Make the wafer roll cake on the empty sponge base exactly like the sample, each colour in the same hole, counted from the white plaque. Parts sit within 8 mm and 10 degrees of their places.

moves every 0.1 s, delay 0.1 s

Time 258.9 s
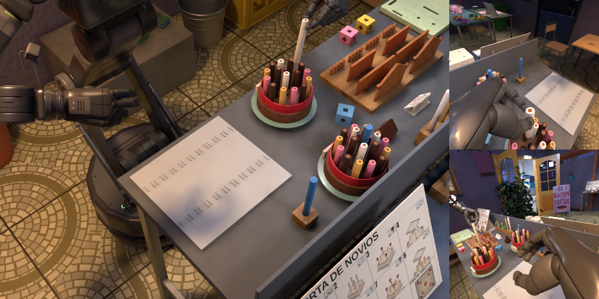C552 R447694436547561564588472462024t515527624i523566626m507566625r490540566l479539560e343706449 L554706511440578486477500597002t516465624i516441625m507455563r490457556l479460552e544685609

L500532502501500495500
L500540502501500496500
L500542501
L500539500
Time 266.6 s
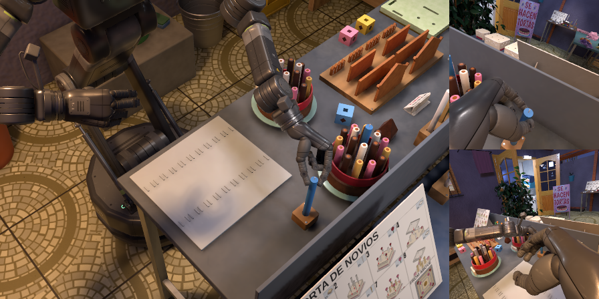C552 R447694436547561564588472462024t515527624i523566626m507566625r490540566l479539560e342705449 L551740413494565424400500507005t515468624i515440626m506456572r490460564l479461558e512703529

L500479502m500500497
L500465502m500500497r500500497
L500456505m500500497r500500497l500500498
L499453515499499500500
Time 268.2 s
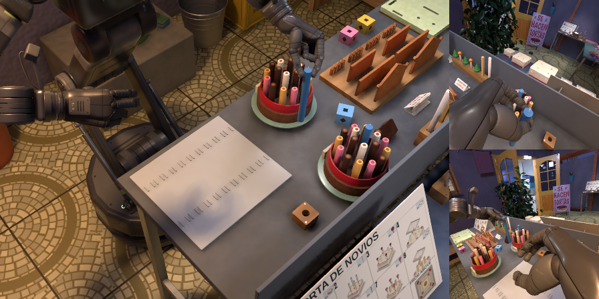C552 R447694436547561564588472462024t515527624i523566626m507566625r490540566l479539560e342706449 L548701466501564423400501500005t515467624i516440626m506455563r490457556l478459551e542698574

L496484561500498500500e506487553
L496485561500498500500
L496487561500498501500
L495491558500498501500
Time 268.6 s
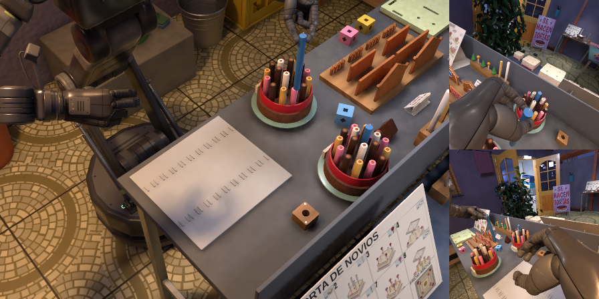C552 R447694436547561564588472462024t515527624i523566626m507566625r490540566l479539560e343706449 L546695488503564423400501496005t515467624i516440626m506455563r490457556l478459551e545694594

L496495553501498500500
L497503539
L499509524
L500509510500500501500
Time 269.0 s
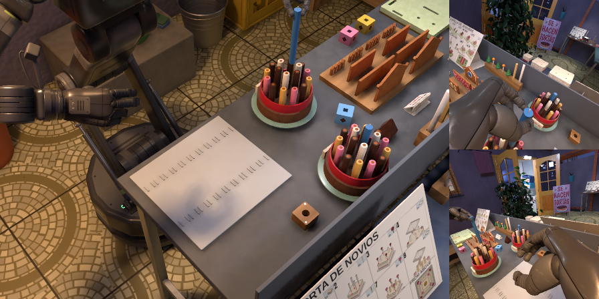C552 R447694436547561564588472462024t515527624i523566626m507566625r490540566l479539560e343706449 L545693508505564423400501494005t515467624i516440626m506455563r490457556l478459551e542689614

L500504503
hold
hold
hold
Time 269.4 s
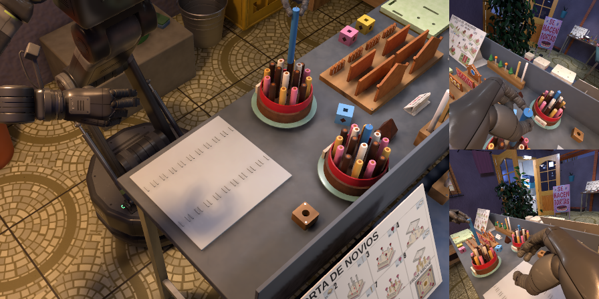C552 R447694436547561564588472462024t515527624i523566626m507566625r490540566l479539560e343706449 L545695511505564423400500494005t515467624i516440626m506455563r490457556l478459551e541688618

hold
Lt503488497
L501500500
hold
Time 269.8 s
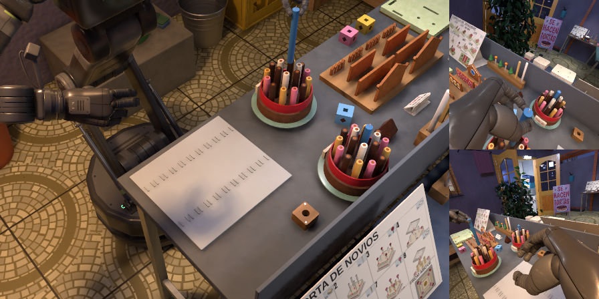C552 R447694436547561564588472462024t515527624i523566626m507566625r490540566l479539560e343706449 L545695511505564423400500494005t515467624i516440626m506455563r490457556l478459551e541688618

hold
hold
Lt501488496l501501502
hold
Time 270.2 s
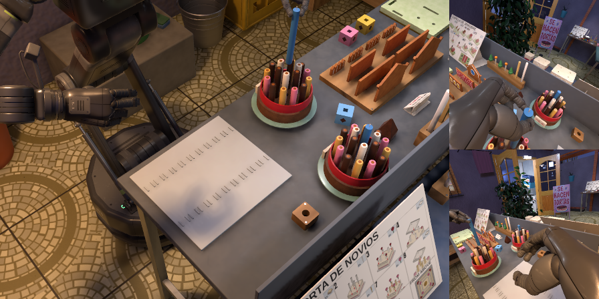C552 R447694436547561564588472462024t515527624i523566626m507566625r490540566l479539560e343706449 L545696511505564423400500494005t516467625i516440626m506455563r490457556l478459551e541688618

hold
Ll501501501
Ll501501501
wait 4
L500507500
L500516500500500499500
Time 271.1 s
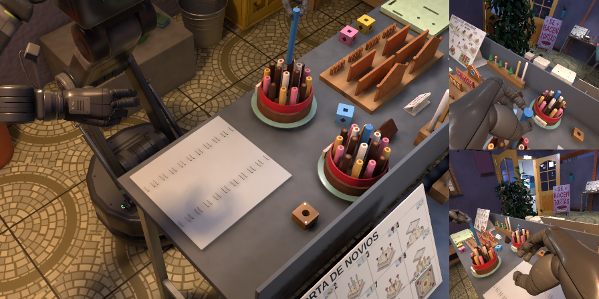C552 R447694436547561564588472462024t515527624i523566626m507566625r490540566l479539560e343706449 L545696511505564423400500494005t516467624i516440626m506455563r490457556l479460552e541688618

L500527499501500499500
L500534499
L500540499e495511505
L500542500e495509507
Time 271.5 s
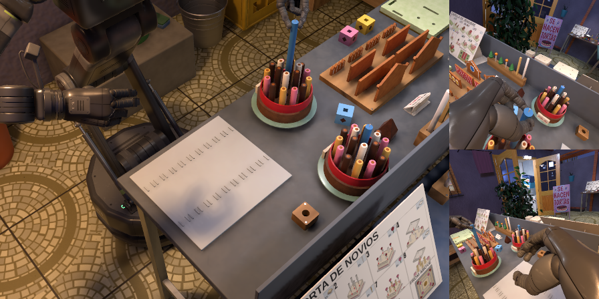C552 R447694436547561564588472462024t515527624i523566626m507566625r490540566l479539560e343706449 L545704510505565424400501494005t516467624i516440626m506455563r490457556l479460552e540691619

L501538501
L500532501
L500524501
L500518500
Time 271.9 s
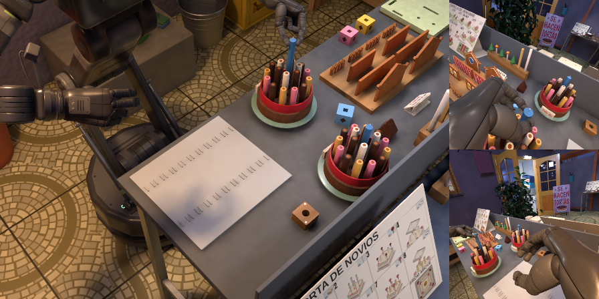C552 R447694436547561564588472462024t515527624i523566626m507566625r490540566l479539560e343705449 L545721510505565424400501494005t516467624i516440626m506455563r490457556l479460552e538695621

L500514500
L500511500
L500510500
L500509500
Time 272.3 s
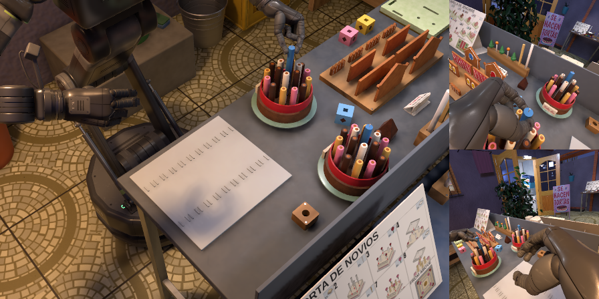C552 R447694436547561564588472462024t515527624i523566626m507566625r490540566l479539560e343705449 L545726510505565424400501494005t516467624i516440626m506455563r490457556l479460552e537697621

L500511501
L500513501
L501514501
L500513500
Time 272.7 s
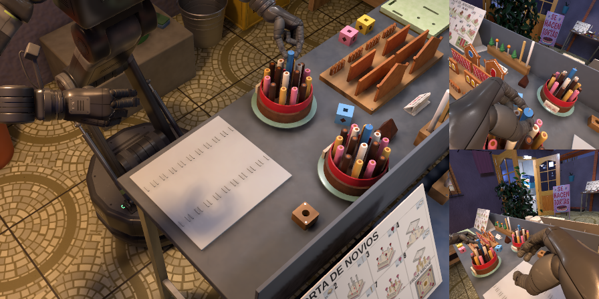C552 R447694436547561564588472462024t515527624i523566626m507566625r490540566l479539560e343705449 L545731510505565424400501494005t516467624i516440626m506455563r490457556l479460552e536699622

L500509500
hold
hold
hold
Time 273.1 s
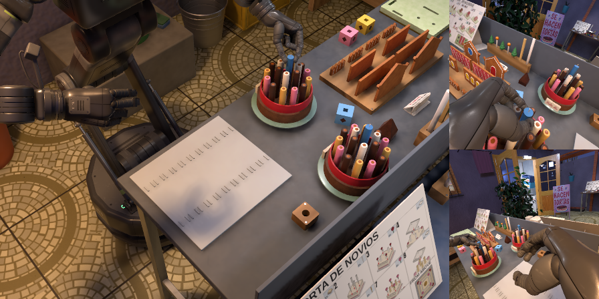C552 R447694436547561564588472462024t515527624i523566626m507566625r490540566l479539560e343705449 L545734510505565424400501494005t516467624i516440626m506455563r490457556l479460552e536701621

Lt501491497i501509497l500501501
L500498501t500497499i500503499l500500501
Lt500501500i500499500l500499500
Lt500501500i500499500l500499500
L501499500t500502500i500498500
L501498500t500502500i500498500
